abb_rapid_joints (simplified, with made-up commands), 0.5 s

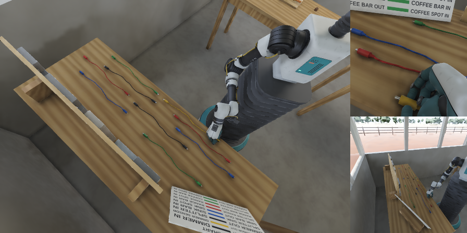R joints -19 15 111 14 -46 40, 379 -266 -5, 20 40 -90, 90 -43 1, 3, tips 18 33 105, 19 58 107, 6 43 73, -10 40 65, -21 39 58. Torso joints 427. Base. Camera 716 -582 1009, -39 2 -92, -21 97 11
MoveAbsJ [-19.2,15.2,110.7,13.7,-45.9,39.9], v10, fine, tool0;
g_MoveTo 2.5;
Set_thumb [18.4,33.1,105.1];
Set_index [18.8,57.9,106.7];
Set_middle [6.1,43.3,72.9];
Set_ring [-10.0,40.1,64.7];
Set_little [-21.1,39.1,58.4];
Set_torso [426.8];
Set_base [0.0,0.0,0.0];

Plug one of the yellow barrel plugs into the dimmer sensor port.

MoveAbsJ [-19.3,15.2,110.4,13.8,-45.8,39.8], v10, fine, tool0;
g_MoveTo 0.0;
Set_thumb [18.3,41.7,102.0];
Set_index [19.8,49.9,103.7];
Set_middle [6.2,43.4,67.0];
Set_ring [-9.9,39.9,59.0];
Set_little [-20.7,39.2,53.8];
